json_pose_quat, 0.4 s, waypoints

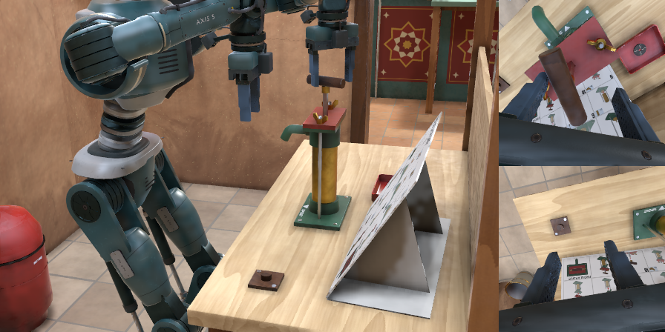R 388 -260 331, 0 0 -100, -2 100 0, 53. L 502 9 335, 1 0 -100, 77 63 1, 76. Base. Camera 744 -1389 681, -28 89 -37, 96 29 -3
{"right": {"position": [0.388, -0.260, 0.331], "rotation": [0.002, -0.010, 1.000, 0.001], "gripper": 0.053}, "left": {"position": [0.502, 0.009, 0.335], "rotation": [0.006, 0.429, 0.903, 0.003], "gripper": 0.076}, "base": [0.000, 0.000, 0.000]}

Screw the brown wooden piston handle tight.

{"right": {"position": [0.388, -0.259, 0.331]}, "left": {"position": [0.492, -0.004, 0.334], "rotation": [0.003, 0.421, 0.907, 0.000]}, "base": [0.000, 0.000, 0.001]}
